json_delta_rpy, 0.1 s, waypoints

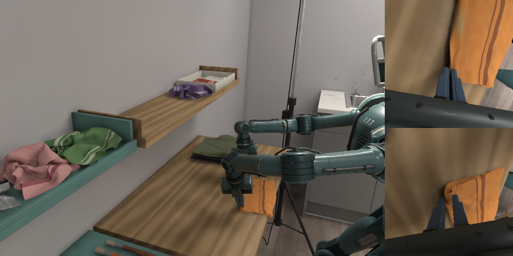R 547 -55 833, -22 24 -95, -97 -16 18, 14. L 507 181 825, -12 -29 -95, -97 -16 17, 3. Base. Camera 249 1229 1509, 38 -86 -33, -91 -41 1

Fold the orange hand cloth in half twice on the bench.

{"right": {"position": {"x": -3.2, "y": 2.4, "z": 32.3}, "rotation": {"roll": 0.1, "pitch": 0.0, "yaw": 0.1}, "grip": 0.20}, "left": {"position": {"x": -0.3, "y": 0.2, "z": 0.0}, "grip": 0.05}, "base": {"forward": -0.1, "left": 0.0, "turn_left": 0.0}}
